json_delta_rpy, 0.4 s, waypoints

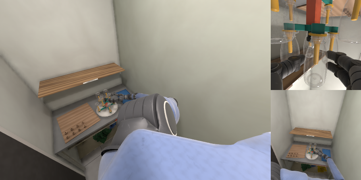R 558 -814 1001, 94 33 7, -33 94 0, 48, tips 0 -36 177, 15 33 178, -15 36 178. Base. Head -77 38. Camera 70 -95 1759, 18 -76 -62, -97 -23 0

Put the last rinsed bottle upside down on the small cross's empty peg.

{"arm": {"position": {"x": -0.6, "y": -0.3, "z": -0.5}, "rotation": {"roll": 0.5, "pitch": 0.3, "yaw": -0.1}, "grip": 0.39, "thumb": {"thumb_x": 0.0, "thumb_y": -6.1, "thumb_z": 0.2}, "index": {"index_x": 0.0, "index_y": 5.7, "index_z": 0.2}, "middle": {"middle_x": 0.0, "middle_y": 5.8, "middle_z": 0.1}}, "base": {"forward": 0.0, "left": 0.1, "turn_left": 0.0}, "head": {"pan": 0.8, "tilt": -0.2}}
